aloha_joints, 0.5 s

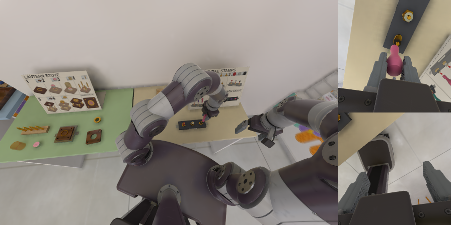R joints 19 -10 15 127 0 47 -19, 296 -273 276, 1 0 -100, 0 -100 0, 94. L joints -39 35 17 86 0 41 165, 406 -90 138, 0 0 -100, 81 58 0, 27. Torso joints 783. Base. Camera 5 19 782, 47 17 -87, 33 -94 0
[-0.676, 0.617, 0.303, 1.509, -0.002, 0.709, 2.873, 0.29, 0.339, -0.173, 0.269, 2.217, 0.001, 0.814, -0.340, 1.00, 0.783, 0.000, 0.000, 0.000]

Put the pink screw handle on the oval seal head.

[-0.675, 0.642, 0.322, 1.507, 0.001, 0.662, 2.870, 0.22, 0.340, -0.172, 0.269, 2.216, 0.002, 0.815, -0.341, 1.00, 0.783, 0.000, 0.000, 0.000]
